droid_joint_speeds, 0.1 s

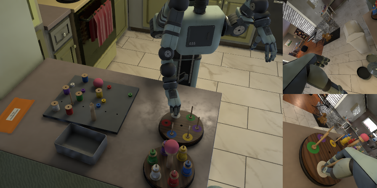R joints 143 -10 -14 116 -22 12 2, 534 -195 41, 5 7 -100, 100 5 5, 0, tips 13 31 104, 14 46 106, 6 37 60, -8 34 53. L joints 169 22 49 111 67 -27 2, 446 169 280, 0 0 -100, -96 -29 0, 81, tips 13 10 103, 18 -89 104, 3 -89 105, -11 -90 102. Torso joints 717. Base. Camera 1383 -436 910, -75 7 -66, 9 100 0

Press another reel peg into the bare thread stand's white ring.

[0.20, -0.02, -0.01, 0.05, -0.02, -0.14, 0.01, 1.00, 0.000, 0.000, 0.000, -0.002, 0.012, 0.005, 0.000, 0.000, 0.000, 0.000, 0.000, 0.000, 0.04, 0.03, 0.01, 0.05, 0.01, 0.00, 0.02, 0.00, 0.000, 0.000, 0.000, 0.000, 0.000, 0.000, 0.000, 0.000, 0.000, 0.000, 0.000, 0.000, 0.002, 0.000, 0.000, 0.00]
